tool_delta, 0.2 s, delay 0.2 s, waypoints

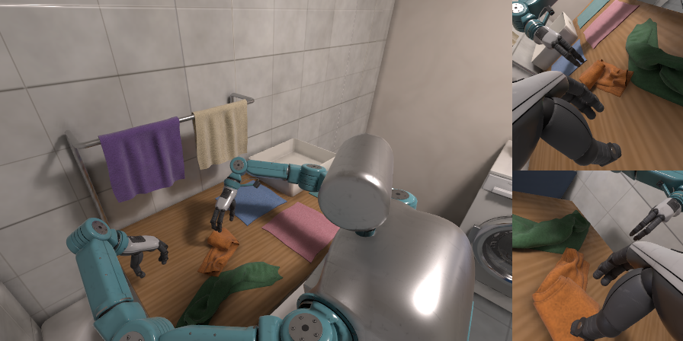R -126 667 725, -7 99 -13, -50 -15 -85, 65, tips 15 7 125, 21 87 126, 4 87 125. L -315 630 501, 1 100 0, -66 1 -75, 50, tips 15 -14 124, 21 -79 126, 4 -79 125. Base. Camera 762, -1 51 86, 100 1 0

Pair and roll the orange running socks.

R496469508486500502499t500500500i500500500m500500500 L500500501500500500501t500500500i500499499m500500500 B500500500
